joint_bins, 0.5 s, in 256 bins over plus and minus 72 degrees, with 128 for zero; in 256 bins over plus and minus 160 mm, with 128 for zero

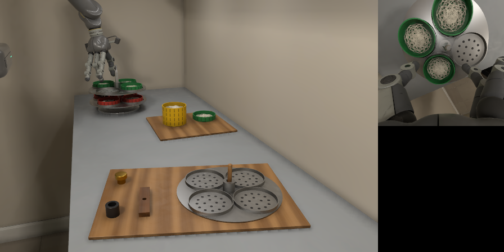R joints -63 47 -24 93 -3 49 151, 515 402 161, 15 -10 -98, -57 -82 -1, 104, tips 0 -65 176, 30 124 158, 0 63 178, -30 123 158. Torso joints 917. Base. Camera 277 -1125 434, 37 87 -33, 92 -39 -1

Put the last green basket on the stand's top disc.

154 127 137 126 124 122 96 176 128 128 128 128 129 126 128 128 128 128 128 128 128 128 128 128
